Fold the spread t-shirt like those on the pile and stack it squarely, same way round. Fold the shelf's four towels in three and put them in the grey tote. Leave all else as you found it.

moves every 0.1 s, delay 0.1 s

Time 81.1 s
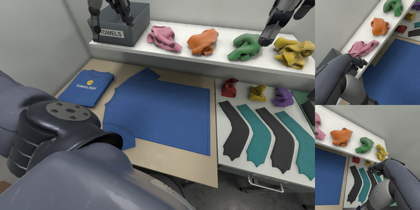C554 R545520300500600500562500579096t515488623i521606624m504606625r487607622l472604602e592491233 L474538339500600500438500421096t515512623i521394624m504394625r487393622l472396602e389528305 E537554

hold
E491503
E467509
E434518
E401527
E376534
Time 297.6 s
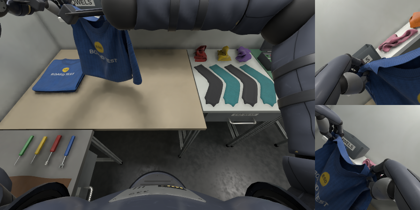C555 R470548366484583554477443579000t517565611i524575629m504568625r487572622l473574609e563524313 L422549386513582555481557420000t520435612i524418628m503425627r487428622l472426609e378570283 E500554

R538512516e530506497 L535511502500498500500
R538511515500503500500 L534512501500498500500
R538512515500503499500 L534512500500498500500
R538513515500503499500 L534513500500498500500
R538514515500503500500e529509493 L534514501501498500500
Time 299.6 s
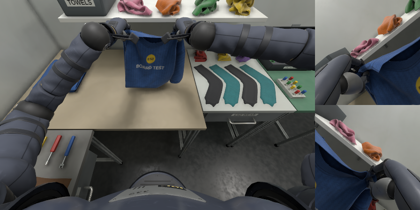C555 R524570387492583556489444582000t517565612i524575629m504568625r487572622l473574609e604540303 L469570387508583556489556418000t520435612i524418628m503425627r487428622l472426609e404585302 E500554

hold
hold
hold
hold
hold
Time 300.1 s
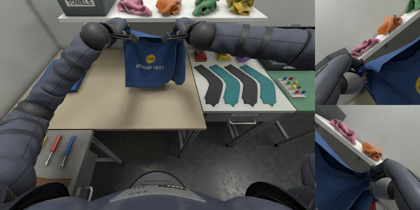C555 R524570387492583556489444582000t517565612i524575629m504568625r487572622l473574609e604540303 L469570387508583556489556418000t520435612i524418628m503425627r487428622l472426609e404585302 E500554

hold
R500500499 L500500499
R500503497 L500503497501499500500
R500508494501500500500 L500508494
R499514489501501500500 L500514489
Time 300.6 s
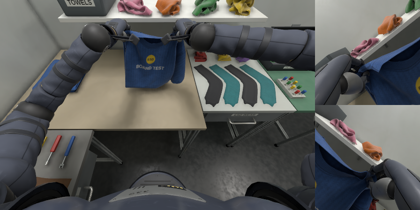C555 R524571386492583556489444582000t517565612i524575629m504568625r487572622l473574609e604540303 L469571387507582556489557418000t520435612i524418628m503425627r487428622l472426609e404585301 E500554

R499519485501501500500 L500519485501501500500
R499523482501502500500 L499523482
R499526479502502500500e503513500 L500526479502500500500e489515482
R499526477503501500500e503514499 L500526477503500499500
R500526476503500501500e506517497 L500525476503500499500
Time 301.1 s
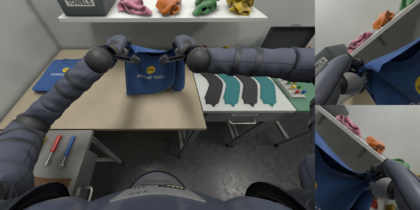C555 R524583377494581559491441580000t517565612i524575629m504568625r487572622l473574609e605547303 L469583378507581558489559420000t520435612i524418628m503425627r487428622l472426609e400592294 E500554

R501526476503500501500e504519498 L500525476503500500500
R500525475504500500500 L501525475504500500500
R500524475504500500500 L500524475504500500500
R500525474503500500500e501518498 L500525474504500499500
R500524475504500501500e500519498 L500524475504500499500
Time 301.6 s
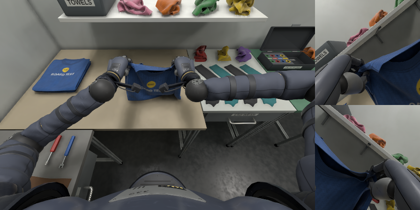C555 R524596364493576564491436576000t517565612i524575629m504568625r487572622l473574609e608557302 L469596365508576564490564424000t520435612i524418628m503425627r487428622l472426609e394601281 E500554

R500524475504500501500e499520498 L500524474504500500500
R500525475504500500500e498521498 L500524474504500500500
R500524475505500500500e497522498 L500524475505500499500
R500525474506500501500e496525497 L500525475506500499500
R500525474506500501500e495525497 L501525474506500499500
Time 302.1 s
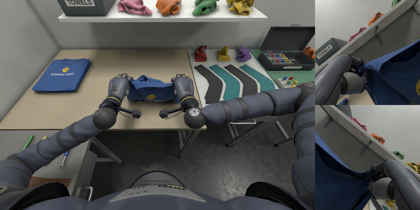C555 R523609351492570571492429570000t517565612i524575629m504568625r487572622l473574609e607568301 L469609351509570570491571430000t520435612i524418628m503425627r487428622l472426609e391609266 E500554

R500524474506500501500e494525496 L501524474506500499500
R500524475506500501500e493525496 L500524475507500500500
R500524475506500500500e494528492 L499524475507500500500
R500525475507500500500e497535485 L500525474506500499500
R500525474508500501500e500540477 L500524474507500499500
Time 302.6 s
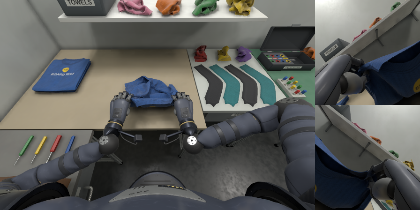C555 R523622337491561578493421561000t517565612i524574629m504568625r487572622l473574609e604582298 L469622337510561578492579439000t520435612i524418628m503425627r487428622l472426609e390614248 E500554

R501524473509500501500e500541472 L500524473509500499500
R501523472510500501500e500539469 L500524472511500499500
R500524472511500502500e498537468 L500523472511500499500
R500524473511500502500e496534467 L500523473511500499500
R500525475511500502500i498485498e495531466 L500525475512500499500
